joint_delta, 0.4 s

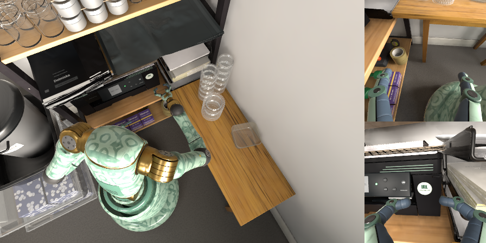R joints 46 32 -47 107 46 -13 85, 511 18 188, 63 77 -6, 78 -63 0, 32, tips 0 -22 84, 0 21 84. L joints -28 28 -7 144 36 -41 61, 273 87 82, 58 -58 -58, -71 -71 0, 83, tips 0 50 96, 0 -49 97. Torso joints 44. Camera 16 -274 1131, 34 12 -93, 32 -95 0

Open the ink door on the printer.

R862423070186651796612501t500500500i500501500 L499500500500500501499500
